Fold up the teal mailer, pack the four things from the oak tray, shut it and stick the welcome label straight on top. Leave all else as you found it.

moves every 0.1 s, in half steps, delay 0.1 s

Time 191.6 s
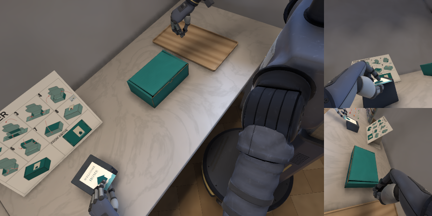C557 R502657446500600500404500471000t514539624i522549625m504549625r488551622l473553610e595585482 L426684290475545586551581472002t515466624i516440625m506457574r490460566l478461560e517649243

Lt500496500i501505500
Lt500496500i501505500
Rt501504499 Lt500496500i500505500
Lt500496500i500505500
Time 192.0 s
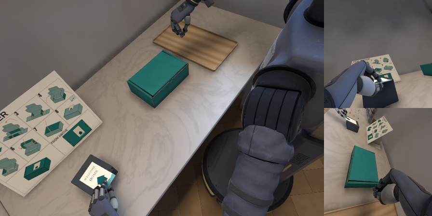C557 R502657446500600500404500471000t514539624i522549625m504549625r488551622l473553610e595585482 L426684290475545586551581472000t515461624i516445626m506457574r490460566l478461560e517649243

Lt500496499i500504499
Ri500501500 Lt501490496i502511495m500500497r500500498l501500498
Lt502483493i503517492r500500497
Lt502483493i503518492m500500497l501500497
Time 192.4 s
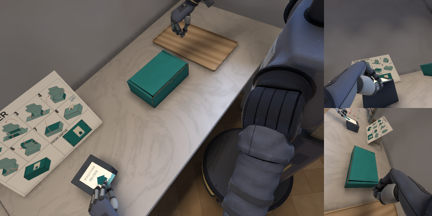C557 R502657446500600500404500471000t514540624i521549625m504549625r488551622l473553610e595585482 L426683290475545586551581472000t515459624i516446626m506457573r490460565l479461559e518649243

Li504518492m500500497r500500497l501500497
L500502500m500500497r500500497e492488493
Lm500500497r500500497l500500498e485470485
Lt504484494m500500497r500500497l500500498e478460482
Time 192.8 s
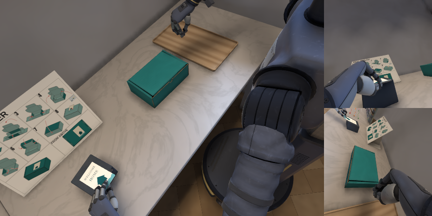C557 R502657446500600500404500471000t514540624i521549625m504549625r488551622l473553610e595585482 L426683290475544586551581473000t514458624i516448625m506456569r490460561l479461556e517649242

Le474460485
Lm500500497r500499497l500499498e473460487
Le472462492
Lm500500497l500499498e472462494
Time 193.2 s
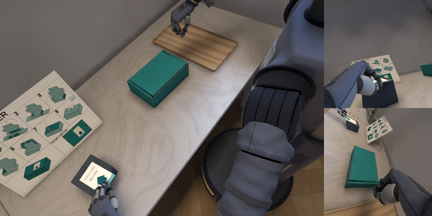C557 R502657446500600500404500471000t514540624i521549625m504549625r488551622l473553610e595585482 L426683290475544586551581473000t514458624i517448625m506456566r491459558l479460553e512640239

Rt500503499i500502500 Le473462496
Lt504483493m500499498r499499499l500499499e473468499
Le474472501
Ri501502500 Le474474503
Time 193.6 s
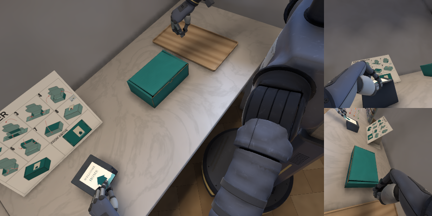C557 R502657446500600500404500471000t514539624i521549625m504549625r488551622l473553610e595585482 L426683290475544586551581473000t514458624i517448625m506456563r490459557l478459552e507633238

Lr500499499l500499499e476476503
Le477478505
Le479480506
Ri500502500 Le481482506
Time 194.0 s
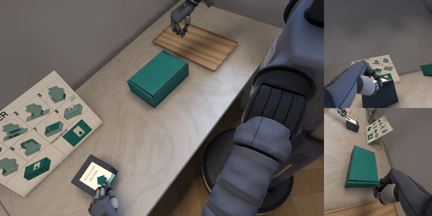C557 R502657446500600500404500471000t514540624i522549625m504549625r488551622l473553610e595585482 L426683290475544586551582473000t514458624i517448625m506455563r490458556l478458551e502628239

Le481484506
Le483484506
Le483486508
Le485488507
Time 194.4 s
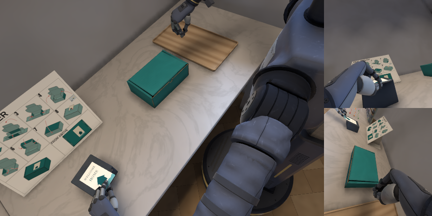C557 R502657446500600500404500471000t514540624i522549625m504549625r488551622l473553610e595585482 L426683290475544586551581473000t514458624i517448625m506455563r490458556l478458551e498625240

Le485488507
Le485488507
Lt505483493i503516493r500499500e487488507
Le484488510
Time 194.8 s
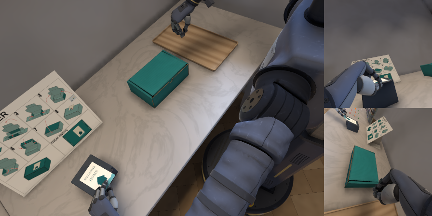C557 R502657446500600500404500471000t514540624i522549625m504549625r488551622l473553610e595585482 L426683290475544586551581473000t514458624i517448625m506455563r490458556l478458551e495622242

hold
hold
hold
Lt504484493i501517492
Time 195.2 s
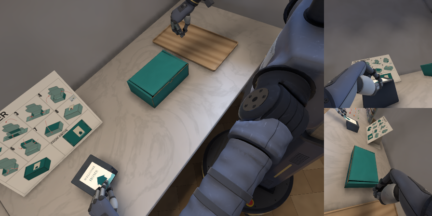C557 R502657446500600500404500471000t514540624i522549625m504549625r488551622l473553610e595585482 L426683290475545586551581473000t516458624i519447625m506455563r490457556l478458551e493621243

hold
L500500500
L496488501
L490474502i503516493
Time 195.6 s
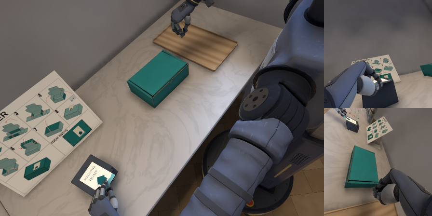C557 R502657446500600500404500471000t514540624i522549625m504549625r488551622l473553610e595585482 L426683290475545586551581473000t514458624i516448625m506455563r490457556l478458551e493621243

L481456508
Rt501504499 L474446514
L469442517
L467442517
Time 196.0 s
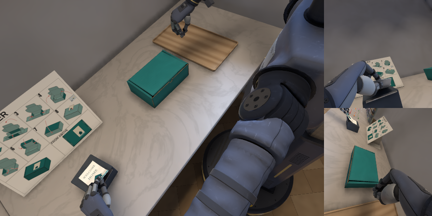C557 R502657446500600500404500471000t514540624i522549625m504549625r488551622l473553610e595585482 L422674292475545586551581472000t517457623i518448625m506455563r490457556l478458551e494616241

L467442517
L471446516
L476452513
L481456508
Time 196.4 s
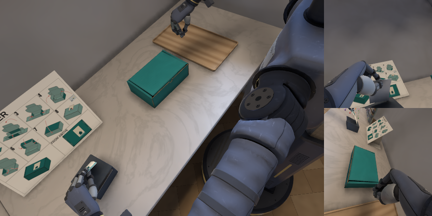C557 R502657446500600500404500471000t514540624i522549625m504549625r488551622l473553610e595585482 L415662296476545586551581472000t517457623i518448625m506455563r490457556l478458551e495611239

L489452506
L498452509
L521468543502500500500
L541490581504502499500
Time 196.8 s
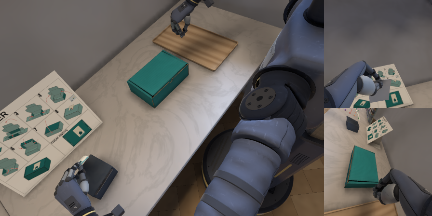C557 R502657446500600500404500471000t514540624i522549625m504549625r488551622l473553610e595585482 L413652298475545586551581472000t517457623i518448625m506455563r490457556l478458551e497608237

L552502604506504499500
L553504605506504499500
L554504603506502499500
Rt500503499 L554502601506502499500
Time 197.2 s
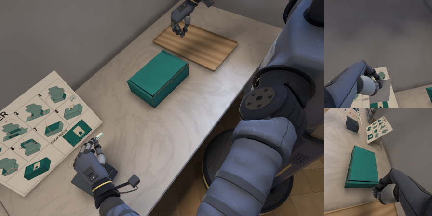C557 R502657446500600500404500471000t514540624i522549625m504549625r488551622l473553610e595585482 L424652320478542588552582474000t517457623i518448625m506455563r490457556l478458551e498607237

L554502601504504499500
L552502604504504499500
L552502604504502499500t503485494i502517492
L552502604505502497500e468530531
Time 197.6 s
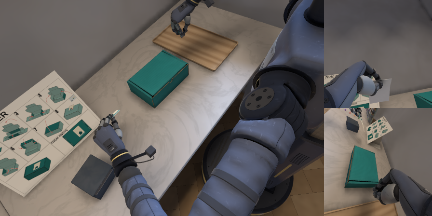C557 R502657446500600500404500471000t514540624i522549625m504549625r488551622l473553610e595585482 L436653342480539590552582476000t516457623i518448625m506455563r490457556l478458551e494611239

L552502602505504497500
L552502604504504499500
L554504603504504499500
L554502601504502499500
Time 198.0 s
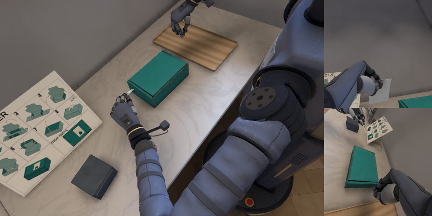C557 R502657446500600500404500471000t514540624i522549625m504549625r488551622l473553610e595585482 L447653364483536592553582478000t516457623i517448625m506455563r490457556l478458551e487619247

L552504602504502499500
L552502604505502497500e468556570
L552502604505502497500e469554578
L552502602504504499500e476554583
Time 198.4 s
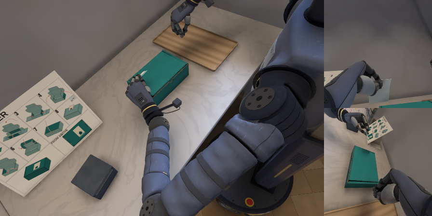C557 R502657446500600500404500471000t514540624i522549625m504549625r488551622l473553610e595585482 L458654386485533593554582480000t516457623i517448625m506455563r490457556l478458551e481631260

L549502596504502499500e483550583
L545502587504502499500
L539502571
L530502555502502500500
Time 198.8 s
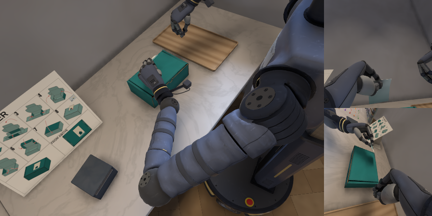C557 R502657446500600500404500471000t514540624i522549625m504549625r488551622l473553610e595585482 L469654406487530594554582481000t516457623i517448625m506455563r490457556l478458551e477642278

L518500535
L507500515
L503500504
hold
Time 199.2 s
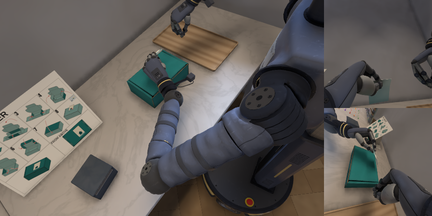C557 R502657446500600500404500471000t514540624i522549625m504549625r488551622l473553610e595585482 L472654413488530595554582481000t516457623i517448625m506455563r490457556l478458551e477646286

hold
hold
R482512500 L488522500
R461524500 L480546502
R451530498 L491558496e508516507
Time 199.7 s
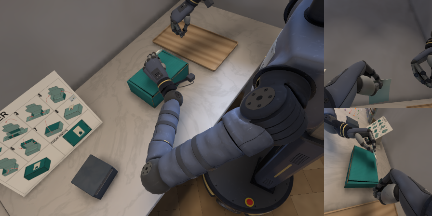C557 R501658446500600500404500471000t514540624i522549625m504549625r488551622l473553610e594585482 L471656413488530595554582481000t516457623i517448625m506455563r490457556l478458551e477647286

R451530498 L508556490e511516502
R457528499 L518544488e512516500
R463524500t501504499 L516528490e510512498
R476516501 L509514494e504506499
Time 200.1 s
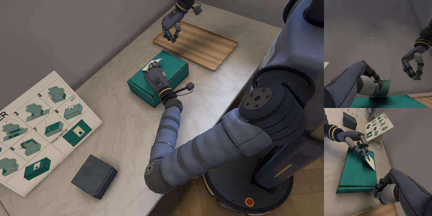C557 R490664446501600500404501471000t514540624i522549625m504549625r488551622l473553610e582587481 L472667412488530595554582481000t516457623i517448625m506455563r490457556l478458551e479650287

R488508500 L504508497
Ri500501500
hold
R500498500500498500500
